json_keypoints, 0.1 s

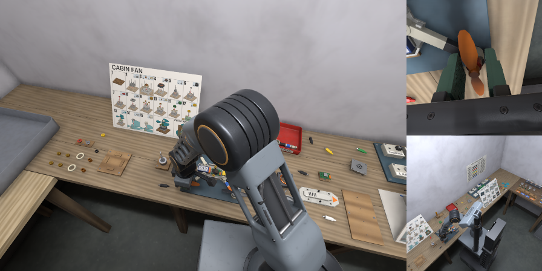R 323 284 43, 0 1 -100, -100 9 0, 28. Base. Head 8 52. Camera 14 177 748, 61 9 -79, 14 -99 0
{"arm": {"points": [323.8, 283.2, 162.9, 347.4, 281.9, 42.8, 299.5, 286.2, 43.0]}, "base": [0.0, 0.0, 0.000], "head": [0.141, 0.908]}

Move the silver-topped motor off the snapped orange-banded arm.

{"arm": {"points": [323.8, 283.4, 179.8, 347.4, 282.1, 59.7, 299.5, 286.3, 59.9]}}
